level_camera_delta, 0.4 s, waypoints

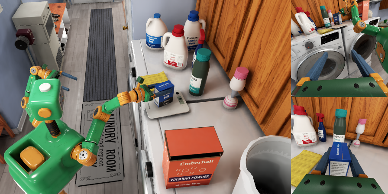R 96 737 813, 86 16 49, 49 1 -87, 49. L -444 861 988, 93 21 -29, -31 10 -94, 80. Camera 2240, 0 70 71, 100 1 0

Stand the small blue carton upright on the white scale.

R492518508500497500495 L500500500500500500500
